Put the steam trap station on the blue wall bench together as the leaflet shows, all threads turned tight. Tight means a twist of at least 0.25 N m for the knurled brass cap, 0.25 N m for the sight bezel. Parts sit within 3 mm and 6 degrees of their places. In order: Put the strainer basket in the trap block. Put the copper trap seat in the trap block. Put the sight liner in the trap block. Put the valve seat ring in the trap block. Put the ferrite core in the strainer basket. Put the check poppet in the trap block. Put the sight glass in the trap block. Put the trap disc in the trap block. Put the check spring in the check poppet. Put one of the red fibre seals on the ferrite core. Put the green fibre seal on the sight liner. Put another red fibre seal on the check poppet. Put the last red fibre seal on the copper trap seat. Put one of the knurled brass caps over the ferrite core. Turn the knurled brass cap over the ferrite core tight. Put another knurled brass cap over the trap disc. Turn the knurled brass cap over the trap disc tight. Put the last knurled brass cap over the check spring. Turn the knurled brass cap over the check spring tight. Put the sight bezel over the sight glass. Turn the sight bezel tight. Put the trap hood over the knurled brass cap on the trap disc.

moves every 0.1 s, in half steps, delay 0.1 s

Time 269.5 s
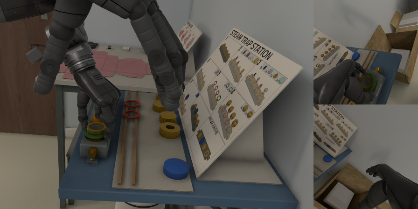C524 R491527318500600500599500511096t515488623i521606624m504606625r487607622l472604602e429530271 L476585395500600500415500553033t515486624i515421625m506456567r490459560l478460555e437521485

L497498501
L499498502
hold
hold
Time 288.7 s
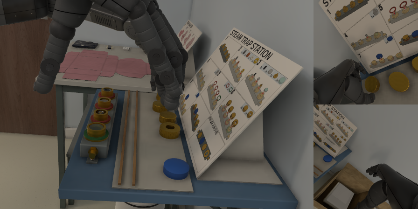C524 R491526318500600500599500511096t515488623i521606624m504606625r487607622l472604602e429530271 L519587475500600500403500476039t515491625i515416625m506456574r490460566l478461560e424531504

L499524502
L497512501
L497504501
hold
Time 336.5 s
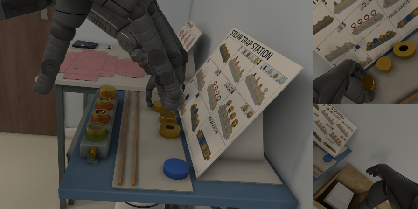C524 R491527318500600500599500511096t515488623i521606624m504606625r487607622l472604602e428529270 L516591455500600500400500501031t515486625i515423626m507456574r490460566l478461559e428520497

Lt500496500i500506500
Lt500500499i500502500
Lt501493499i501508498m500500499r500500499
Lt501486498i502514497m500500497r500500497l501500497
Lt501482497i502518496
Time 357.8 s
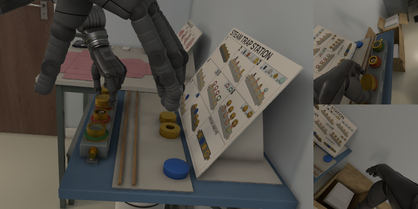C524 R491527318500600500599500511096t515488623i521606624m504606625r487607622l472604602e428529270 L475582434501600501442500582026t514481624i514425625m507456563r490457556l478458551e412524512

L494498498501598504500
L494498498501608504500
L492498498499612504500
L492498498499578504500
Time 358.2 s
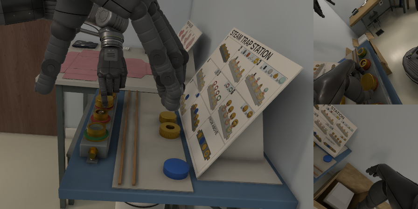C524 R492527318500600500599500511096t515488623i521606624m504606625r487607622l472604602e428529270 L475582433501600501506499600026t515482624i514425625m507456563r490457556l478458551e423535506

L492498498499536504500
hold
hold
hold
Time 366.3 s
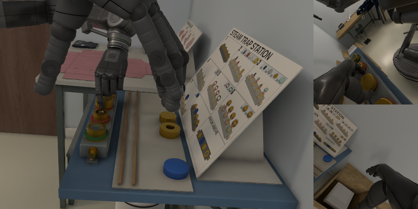C524 R492527318500600500599500511096t515488623i521606624m504606625r487607622l472604602e428529270 L475582433501600500529500596026t514482624i514425625m507455563r490458556l478458551e426537503

hold
hold
L497498501500500500500
hold
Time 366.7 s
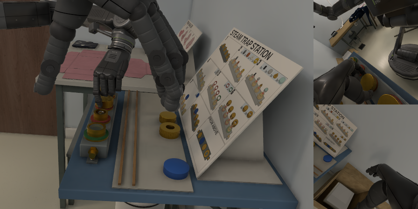C524 R491527318500600500599500511096t515488623i521606624m504606625r487607622l472604602e428529270 L475582433501600500533500594026t514482624i514425625m507455563r490458556l478458551e426538503

hold
hold
L497498501500500500500
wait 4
L496498501500496500500t501491499i502509499
L494498500501492503500t500501500i500501500
L491498501i500499500
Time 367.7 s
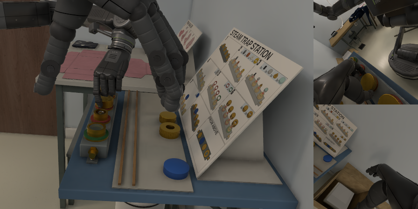C524 R492527318500600500599500511096t515488623i521606624m504606625r487607622l472604602e428529270 L475582433501600500532499595027t514482625i515425625m507455563r490458556l478458551e426538503

L493498502499490502500t501501500i500498500
L496500501500452500500t501501500i500498500
L497500501501412498500t501501500i500497500e447484546
L497498501499396497500t501504500i500496500m500501504r500501502l500501503
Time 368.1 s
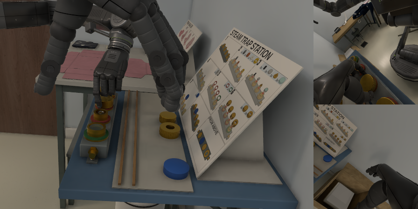C524 R492527318500600500599500511096t515488623i521606624m504606625r487607622l472604602e428529270 L475582433499600501510499599031t514485625i514423625m507455563r490458556l478458551e421537508

L497494501499400497500i500496500m500500506r500502506e446460537
L497496501498406499500t501502500m500500506l501502506
L500496500499412497500m500500506l500501503
L498498499498414499500i501500500m500501505r500500502l500500503e486468506
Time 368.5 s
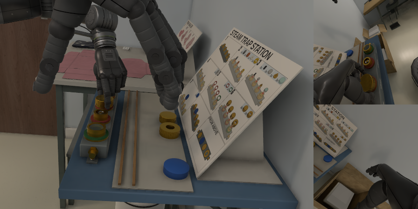C524 R491527318500600500599500511096t515488623i521606624m504606625r487607622l472604602e428529270 L475582433500600501445499584036t515488625i514419625m507455570r490460562l479460556e412529513

L498498499500416500500r500500502l500500502
L497498501500414500500r500500502e512460483
L498496499501414498500r500500502
L498496499501406498500r500500502l501500501
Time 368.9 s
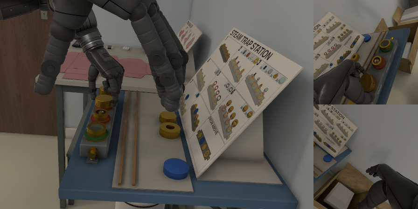C524 R491527318500600500599500511096t515488623i521606624m504606625r487607622l472604602e428529270 L475582433499600500408499540036t515488625i515419625m507456574r490460564l478460558e414522511

L498498499500394500500e561472440
L500498500500386500500
L500498500501382498500l500501501e576470409
L498498499502378501500
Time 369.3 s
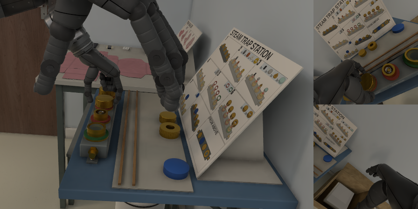C524 R491527318500600500599500511096t515488623i521606624m504606625r487607622l472604602e428529270 L475582433500600500405500469036t515488625i515419625m507456574r490460566l479460559e427517497

L498498499502378501500e565476397
L496498501501378503500e547456393
L496498501502378501500e531440392
L497498501502378501500e521446397
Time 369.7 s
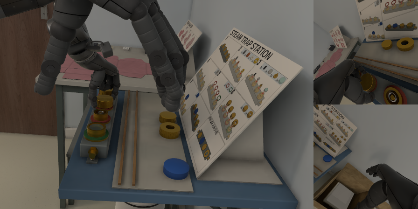C524 R492527318500600500599500511096t515488623i521606624m504606625r487607622l472604602e428529270 L475582433500600500458500409036t515488625i515419625m507456574r490460566l479461560e436510477

L497496501500378500500e519476420
L497498501500392500500
L496500501499416502500e507488452
L497500501499432502500e489446425
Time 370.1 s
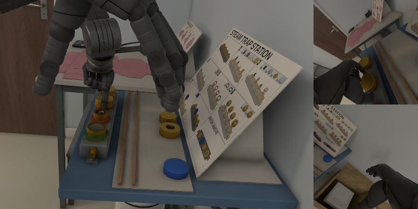C524 R491527317500600500599500511096t515488623i521606624m504606625r487607622l472604602e428529270 L475582433500600501535501406036t515488625i515419625m507456574r490460566l479461560e439506465

L497496501500440500500e478430405
L498494499501456498500e484454427
L497496501498478499500
L499498504
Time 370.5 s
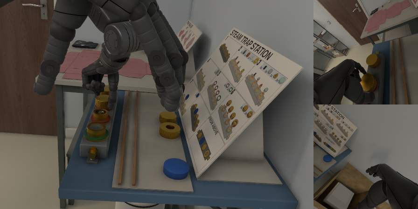C524 R491527317500600500599500511096t515488623i521606624m504606625r487607622l472604602e428529270 L475582433500600501566501425036t515488625i515419625m507456574r490460566l479461560e436497451

hold
hold
hold
L492498498500504500500t500499500i500501500
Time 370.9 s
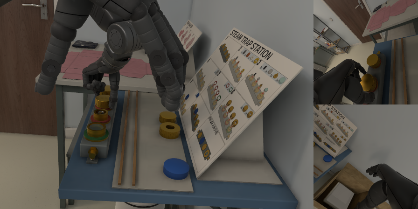C524 R492527318500600500599500511096t515488623i521606624m504606625r487607622l472604602e428529270 L475582433500600500567500425036t515488625i515419625m507456574r490460566l479461560e436497452

L488498498500508500500t500495500i500505500
L489498501
Lt500496500i500505500
Lt500496500i500504500
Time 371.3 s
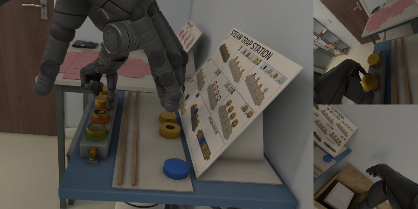C524 R491527318500600500599500511096t515488623i521606624m504606625r487607622l472604602e428529270 L473582433500600500564500423030t515485625i515423625m507456574r490460566l479461560e435496452

Lt500501500i500504500
Li500504500
L497498501500508500500t500496500i500503500
L497498503500546500500t501485498i501511498m500500498r500500498l500499498e501504523
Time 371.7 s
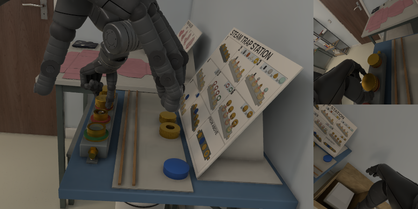C524 R491527318500600500599500511096t515488623i521606624m504606625r487607622l472604602e428529270 L473582433500600500563501422028t515485625i515427625m507456574r490460566l479461560e435496452

L497500501500586500500t502477495i503520495m500500497r500500497l501500497e501514555
L497500501500610500500t501476494i503523493m500500497r500500497l501500497e498520577
L499498502498614499500t501476494i503526492m500500497r500500497l501499497
L500498500498616499500m500500497r500500497l501500497
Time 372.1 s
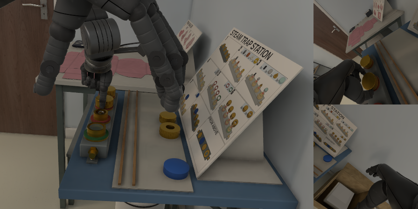C524 R491527318500600500599500511096t515488623i521606624m504606625r487607622l472604602e428529270 L473582433499600500501500400024t516480624i514427625m507456570r490460562l479461556e434498465

L499498497500616500500i504525493m500500497r500500497l500500498
L499498496500618500500m500500497r500500497l500500498
L497498495498618499500e454494584
L497498495498618499500t501480495m500500497r500499498l500499498
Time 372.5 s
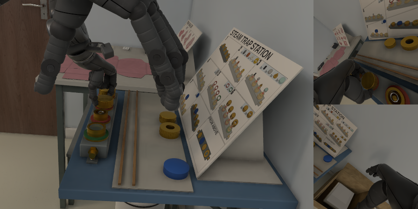C524 R492527318500600500599500511096t515488623i521606624m504606625r487607622l472604602e428529270 L474582434500600501429501430023t514478624i514425625m507456566r490460559l479460553e427496479

L496498492497616501500e449536612
L495498490497618501500
L492498491497616501500m500499498r500499498l500499499
L490498491497604501500
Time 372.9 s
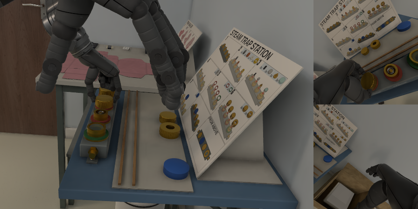C524 R492527318500600500599500511096t515488623i521606624m504606625r487607622l472604602e428529270 L474582434501600502400500501023t511477624i514424625m507456564r490459557l478459552e416504500

L490498491497592503500
L489498488499582504500t506482496r499498499e473518531
L489498488497578503500e486530525
L487498489497574501500e498556527
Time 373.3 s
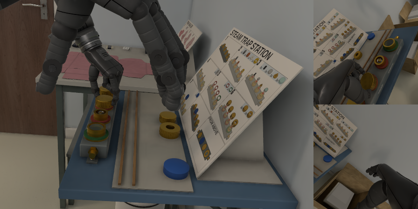C524 R492527318500600500599500511096t515488623i521606624m504606625r487607622l472604602e428529270 L475582434501600502417500556023t510478624i514424625m507455563r490457556l478459551e410509508

L487498489497572503500e507582530
L486498491499568504500t509481496e515580519
L486498491499562504500
L484498491499560504500
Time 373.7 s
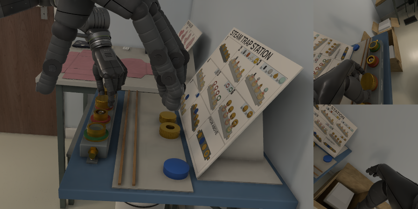C524 R492527318500600500599500511096t515488623i521606624m504606625r487607622l472604602e428529270 L475582434502600501451500587024t510479624i514424625m507455563r490457556l478459551e412524512

L482498490501558504500
L482498492500558506500t508479495
L482498492500558506500t506477494
L481498494500548506500e533512477
